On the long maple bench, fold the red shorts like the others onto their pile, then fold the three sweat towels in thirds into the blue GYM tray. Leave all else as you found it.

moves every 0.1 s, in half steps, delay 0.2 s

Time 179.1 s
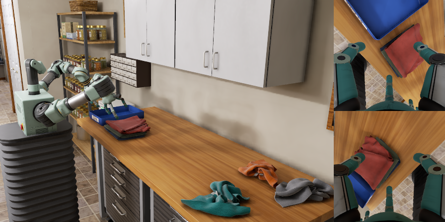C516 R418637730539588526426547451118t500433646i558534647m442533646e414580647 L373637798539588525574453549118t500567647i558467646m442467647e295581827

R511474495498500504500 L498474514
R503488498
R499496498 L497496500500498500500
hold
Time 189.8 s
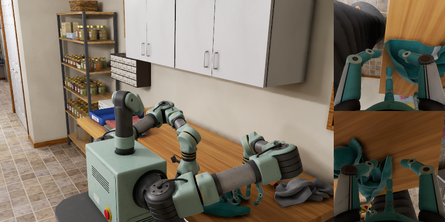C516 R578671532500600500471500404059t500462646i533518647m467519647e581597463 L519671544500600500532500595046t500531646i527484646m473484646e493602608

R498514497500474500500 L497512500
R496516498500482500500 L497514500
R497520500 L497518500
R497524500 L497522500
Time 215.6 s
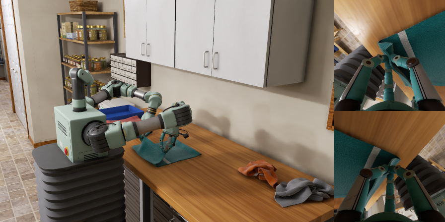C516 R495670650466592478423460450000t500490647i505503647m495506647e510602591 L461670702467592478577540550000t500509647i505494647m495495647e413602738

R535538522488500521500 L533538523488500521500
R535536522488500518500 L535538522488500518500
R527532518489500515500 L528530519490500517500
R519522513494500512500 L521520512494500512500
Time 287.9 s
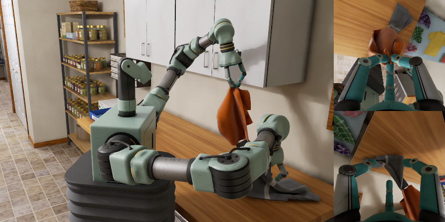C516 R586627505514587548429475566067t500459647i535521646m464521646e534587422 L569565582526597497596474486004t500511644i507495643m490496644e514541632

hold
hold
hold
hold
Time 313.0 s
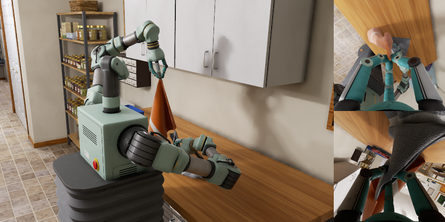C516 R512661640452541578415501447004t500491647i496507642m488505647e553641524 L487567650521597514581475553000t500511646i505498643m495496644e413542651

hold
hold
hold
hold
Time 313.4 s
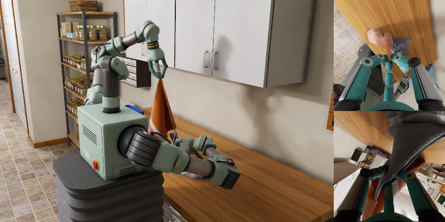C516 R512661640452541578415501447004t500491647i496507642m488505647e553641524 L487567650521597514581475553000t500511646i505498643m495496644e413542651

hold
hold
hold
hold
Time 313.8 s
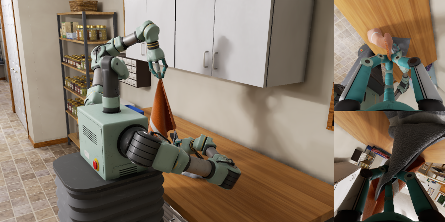C516 R512661640452541578415501447004t500491647i496507642m488505647e553641524 L487567650521597514581475553000t500511646i505498643m495496644e413542651

hold
hold
hold
hold
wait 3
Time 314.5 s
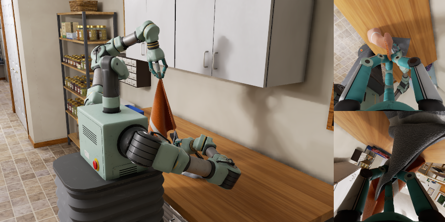C516 R512661640452541578415501447004t500491647i496507642m488505647e553641524 L487567650521597514581475553000t500511646i505498643m495496644e413542651

hold
hold
hold
hold
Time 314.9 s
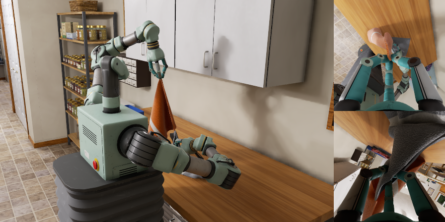C516 R512661640452541578415501447004t500491647i496507642m488505647e553641524 L487567650521597514581475553000t500511646i505498643m495496644e413542651

hold
hold
hold
hold
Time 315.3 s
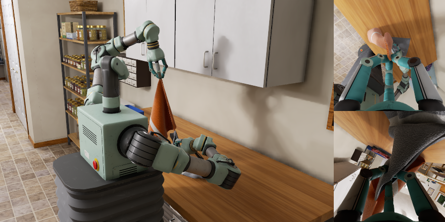C516 R512661640452541578415501447004t500491647i496507642m488505647e553641524 L487567650521597514581475553000t500511646i505498643m495496644e413542651

hold
hold
hold
hold
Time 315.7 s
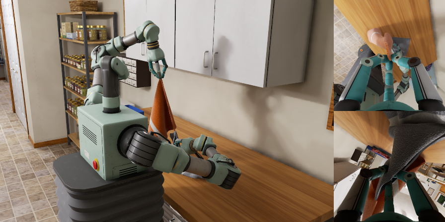C516 R512661640452541578415501447004t500491647i496507642m488505647e553641524 L487567650521597514581475553000t500511646i505498643m495496644e413542651

hold
hold
hold
hold
hold
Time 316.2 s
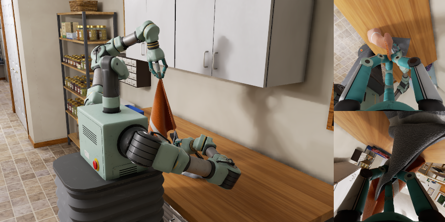C516 R512661640452541578415501447004t500491647i496507642m488505647e553641524 L487567650521597514581475553000t500511646i505498643m495496644e413542651

hold
hold
hold
hold
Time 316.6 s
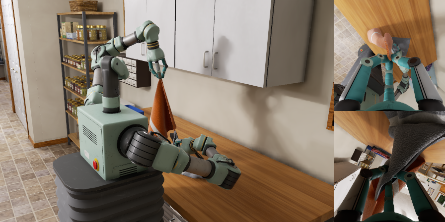C516 R512661640452541578415501447004t500491647i496507642m488505647e553641524 L487567650521597514581475553000t500511646i505498643m495496644e413542651

hold
hold
hold
hold
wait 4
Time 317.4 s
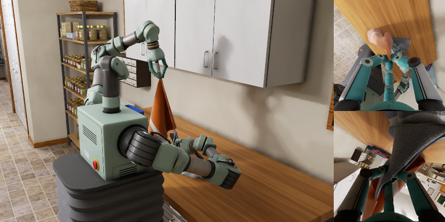C516 R512661640452541578415501447004t500491647i496507642m488505647e553641524 L487567650521597514581475553000t500511646i505498643m495496644e413542651

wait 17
Rt500526483i483481481m532484476 Lt500476485i477513481m523514480
Rt500529480i480479477m534482471 L495478496t500474482i474514477m526516476
R504518492m535482471 L493472497t500473482m527516476
Ri480478477 L493468497i474515476m527516475
L492468496
R503522491 L492468496
Rm536482470 L492466496
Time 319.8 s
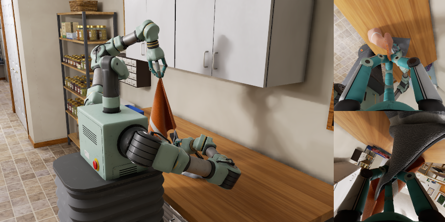C516 R512661640452541578415501447004t500492647i495508642m487505647e553641524 L487567651521597514581475553000t500510646i505497643m495497644e413542651

L492464496i473515476
R506526491i482479478 L491462497
L491462497t500473481
L491462497
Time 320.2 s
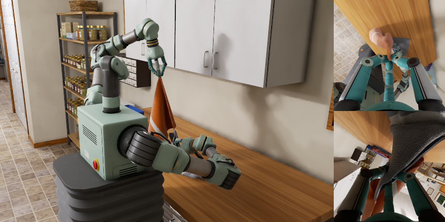C516 R512661640452540578415501447005t500492647i494507641m486505647e553641524 L486565651520597514581476553000t500510646i505497643m495497644e413541650

R506530491 L492462496m528515475
L492460496t500471480
R508532490i486480481 L492458496
Ri488480483 L491458497i472515475
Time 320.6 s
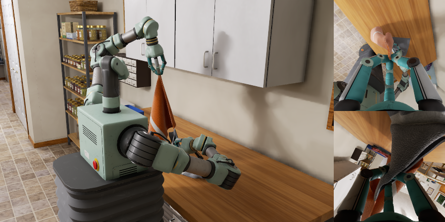C516 R512661640452540578415502447006t500492646i492508640m485505647e553641524 L486563651520597513581476553000t500511647i505497644m495498643e413539649

R506534488 L491458497m528515475
Ri493482487 L491458497i472516475
Ri494483488m545485468 L491458497
R498496497500500500500 L499498496500500500500t500470479
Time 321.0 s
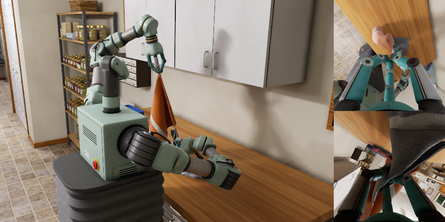C516 R512661640452540578415502447013t500496645i484504634m478501648e553641524 L485560651520597513581476553000t500511648i505497644m495498644e412538648

L500500493502500499500
Rt500523483
hold
hold
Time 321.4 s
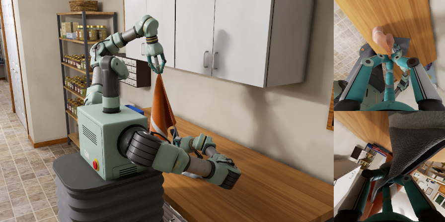C516 R511659640452539579416503447012t500497644i484504634m478501648e553641524 L485561651520597513582477553000t500511648i505498644m495499644e413539648

R503512493
hold
hold
hold
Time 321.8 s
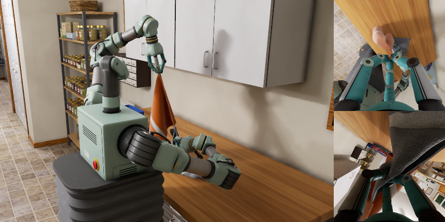C516 R511659640452539579416503447012t500497644i484504634m478500648e553641524 L485561651520597514582476553000t500511648i505498644m496499644e413538648

hold
hold
hold
hold
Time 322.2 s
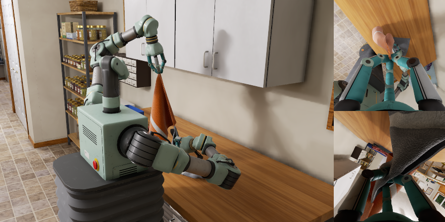C516 R511659640452539579416503447012t500497644i484504634m478501648e553641524 L486561651520597514582476553000t500511648i505498644m496499644e413538648

L499496491502500496500
L501506492
L503518491
L506528491
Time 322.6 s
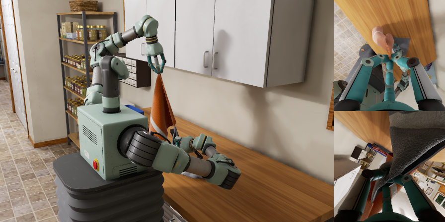C516 R511659640452539579416503447012t500497644i484504634m478500648e553641524 L486561651520597514581475553000t500511648i505498644m496499644e412539648

L508536490
Ri494484489m544487469 L508540490
L508542490
L505542489
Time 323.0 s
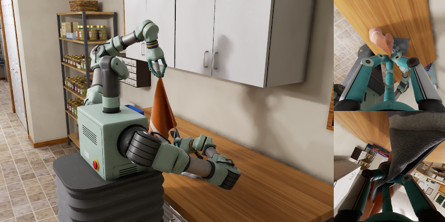C516 R511661640452539578415503447011t500497644i484504634m479499647e553641524 L487567650521597515581474552000t500511648i505498644m496498644e413542652

L504536492
L503526493
L503514493
hold
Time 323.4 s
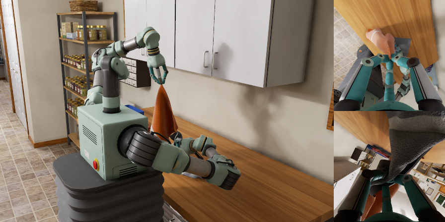C516 R512661640452540578415502447010t500497644i484504634m480498647e553641524 L488575649521597515581474552000t500511647i505498644m496498644e413547655

hold
hold
hold
L498496497
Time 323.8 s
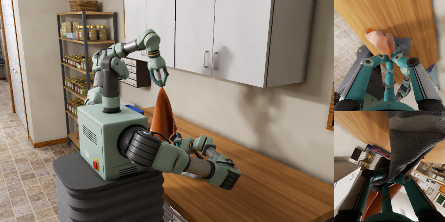C516 R512661640452540578415502447010t500497644i484504634m480498647e553641524 L489578649521597514581474552000t500511647i505498644m496498644e413548656

hold
hold
hold
hold
hold
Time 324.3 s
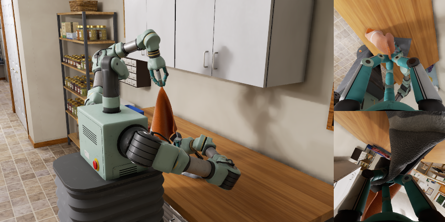C516 R512661640452540578415502447010t500497644i484504634m480498647e553641524 L489577649521597514581474552000t500511647i505498644m496498644e413548656

hold
hold
hold
hold
hold
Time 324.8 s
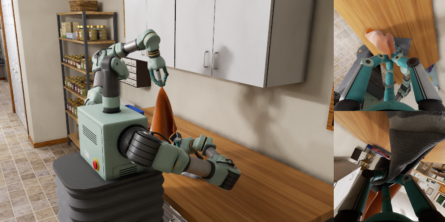C516 R512661640452540578415502447010t500497644i484504634m480498647e553641524 L489577649521597514581474552000t500511647i505498644m496498644e413548656

Ri493486490m542487470
Rt500514490i500489496m536491477
Rt500491499i520501508m516502492
Rt500475502i540513513m494514499
Rt500469502i540515513m487519499
Rt500470501i541518511m482520501
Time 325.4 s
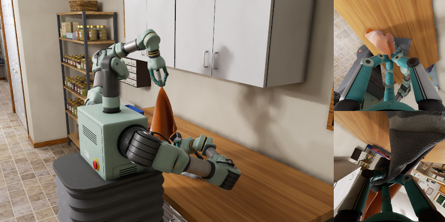C516 R512661640452540578415502447011t500497644i484504633m480498647e553641524 L489577649521597514581474552000t500511647i505498644m496498644e413548656

Rt500485501i524508503m489512501
Rt500496501i511502501m497505501
Ri503499500
Rt500503500i499499500
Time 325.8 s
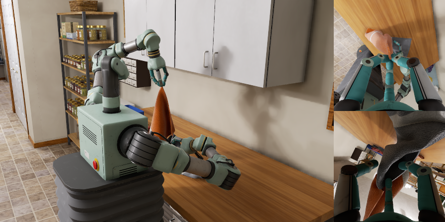C516 R512661640452540578415502447052t500463646i525518646m469516646e553641524 L489577649521597514581474552000t500511647i505498644m496498644e413548656

hold
hold
hold
hold
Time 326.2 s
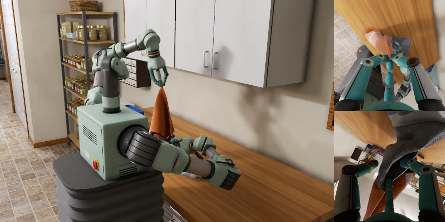C516 R512661640452540578415502447057t500463647i532518647m468518647e553641524 L489577649521597514581474552000t500511647i505498644m496498644e413548656

hold
hold
R507490485499500498500 L499494498
R513482474496500498500 L500490503
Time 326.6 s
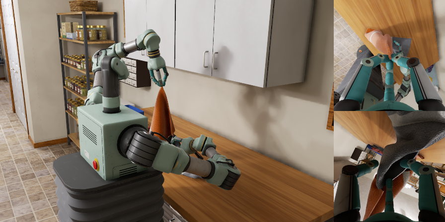C516 R512661640452540578415502447057t500464647i532518647m469518647e553641524 L489577649521597514581474552000t500511647i505498644m496498644e413548656

R525472458493502497500 L500486507
R528468446491502497500 L502484510
R527462437489502495500 L505486514
R520460435487500492500 L507490517
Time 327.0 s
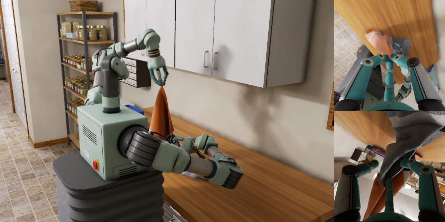C516 R513659637453541578415502447057t500464647i532518647m469518647e555638521 L489577650521597514581474552000t500511647i505498644m496498644e413547655

R514458432484502487500 L512496521
R507458429479502480500 L520500525
R502456426477502474500 L529504528
R500456427476502473500 L538504530
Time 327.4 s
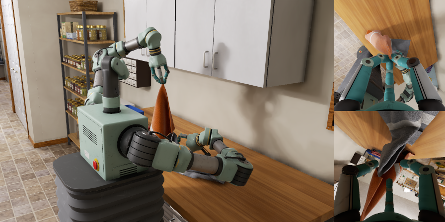C516 R519653626455549575415502448057t500464647i532518647m469518647e562629513 L490575653521597514581474552000t500511647i505498644m496498644e414547655

R498458433477502474500 L543508531
R494462443476502476500 L543508531
R491468455473502475500 L543512531501498502500
R488472465473502475500 L543516531500498503500
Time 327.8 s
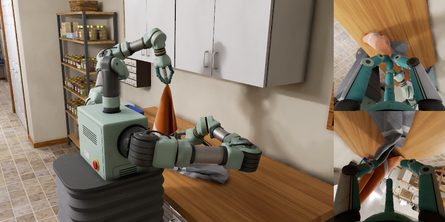C516 R520645611468567566414509449057t500464647i532518647m469518647e567613508 L497576660521597514581474552000t500511647i505498644m496498644e420547655

R481476469471500476500 L545524530
R478478472471500476500 L548530530497500502500
R474480477471500476500e474410554 L552536529
R472482481473500475500e468416559 L551540528497500502500
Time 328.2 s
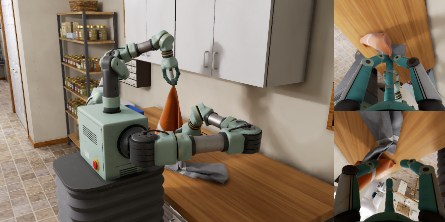C516 R519640604481582554416514448057t500464647i532518647m469518647e566596512 L506580667519597514581476553000t500511647i505498644m496498644e428548656

R473486485476500480500 L543536524
R478492489481500484500 L533528516
L519512506
R494496495 L506502498501498502500
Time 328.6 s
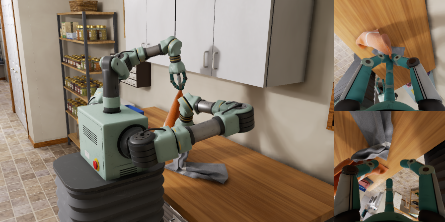C516 R514638600494592538418518446057t500464647i532518647m469518647e561581522 L515588673518598511582479554000t500511647i505498644m496498644e438552656

hold
R499496496500500500500
hold
R499498498
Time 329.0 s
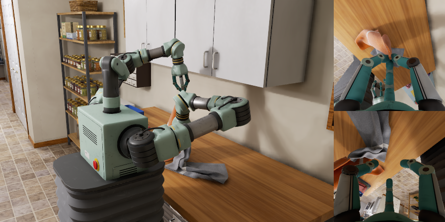C516 R513637599498594534419518445057t500464647i532518647m469518647e559578525 L517590674517598512581480554000t500511647i505498644m496498644e441553656

hold
hold
hold
hold
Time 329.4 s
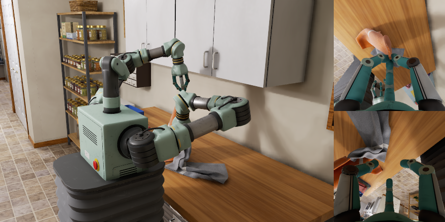C516 R513637599498594534419518445057t500464647i532518647m469518647e559578526 L517590674517598512581479554000t500511647i505498644m496498644e440553656

hold
hold
hold
hold
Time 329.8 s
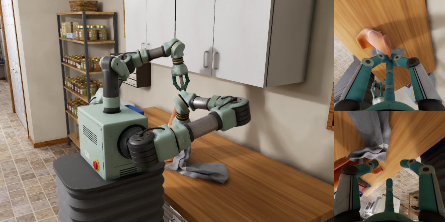C516 R513637599498594534419518445057t500464647i532518647m469518647e559578525 L517590674517598512581480554000t500511647i505498644m496498644e440553656

hold
hold
hold
hold
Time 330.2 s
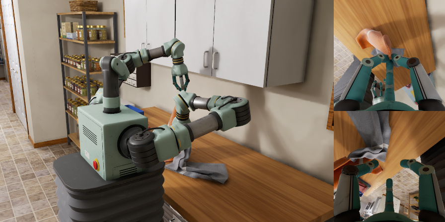C516 R513637599498594534419518445057t500464647i532518647m469518647e559578525 L517590674517598512581479554000t500511647i505498644m496498644e440553656

hold
hold
hold
hold
hold
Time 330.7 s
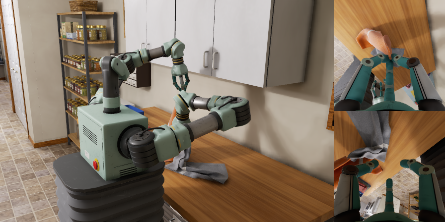C516 R513637599498594534419518445057t500464647i532518647m469518647e559578525 L517590674517598512581480554000t500511647i505498644m496498644e440553656

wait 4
R504496488500504500500 L491486497
R507492478497508500500 L480474499
R514488464496512498500 L467458498
R518486456493514497500 L458446500
R522486448493514497500 L454440500
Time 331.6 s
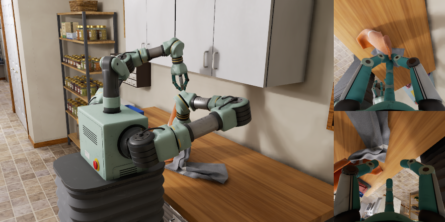C516 R514637598499594534417518447057t500464647i532518647m469518647e559577524 L516588675517598512581480554000t500511647i505498644m496498644e439552656

R524486447493516497500 L456438499
R526486446493516497500 L458440500
R526486446493516497500 L463440499
R526486443492516499500 L466442500
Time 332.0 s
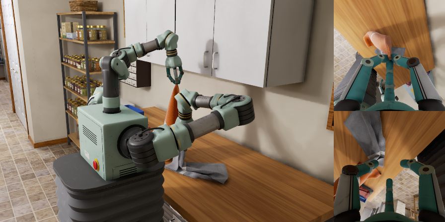C516 R518635589503595530413517454057t500464647i532518647m469518647e561574518 L508578675517598512581479554000t500511647i505498644m496498644e434547653

R528484442493516497500 L466442497
R527484440494514499500 L468440496502502499500
R528484439494514499500 L468440496
R528484439494514499500 L471442496502500496500
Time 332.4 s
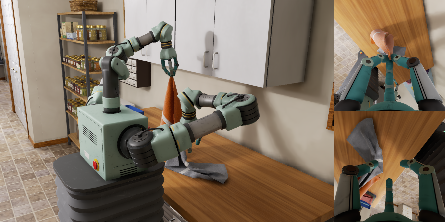C516 R523633581507596525409517462057t500464647i532518647m469518647e562571510 L502569676517598512581479554000t500511647i505498644m496498644e431541650

R530484438494514499500 L473442497502500496500
R529484436494514499500 L475442496
R530484438494514499500 L477444494502500499500
R526486446494512499500 L482454495502500499500
